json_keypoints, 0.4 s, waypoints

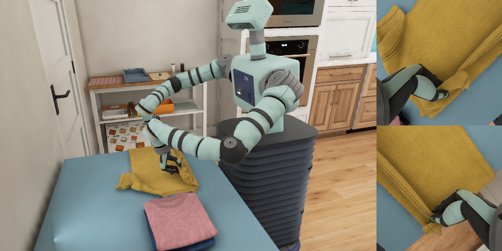R 443 -120 33, -82 -3 -58, 58 2 -82, 0, tips 13 31 105, 18 41 105, 3 39 105. L 439 135 37, -81 1 -58, -58 1 81, 0, tips 13 -28 105, 18 -41 105, 6 -41 105. Base. Camera 633 992 588, -24 -89 -39, -96 27 -2
{"right": {"points": [541.1, -116.8, 102.3, 437.3, -120.1, 41.3, 448.8, -119.7, 25.0], "thumb": [13.2, 30.9, 104.6], "index": [18.4, 40.7, 105.1], "middle": [3.0, 38.8, 105.2]}, "left": {"points": [537.1, 133.5, 106.2, 433.5, 134.9, 44.8, 445.3, 134.6, 28.3], "thumb": [12.8, -27.9, 105.4], "index": [17.8, -40.7, 105.1], "middle": [6.0, -40.8, 104.8]}, "base": [0.0, 0.0, 0.000]}

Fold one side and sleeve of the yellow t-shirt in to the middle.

{"right": {"points": [556.1, -117.9, 82.0, 442.0, -121.5, 43.7, 449.9, -121.2, 25.4], "thumb": [16.2, 60.0, 90.6], "index": [14.6, 20.5, 94.0], "middle": [4.7, 28.7, 99.0]}, "left": {"points": [550.3, 134.3, 84.5, 436.1, 136.0, 46.2, 444.0, 135.9, 27.8], "thumb": [16.7, -59.8, 90.5], "index": [15.3, -21.5, 95.3], "middle": [4.0, -31.9, 99.6]}}
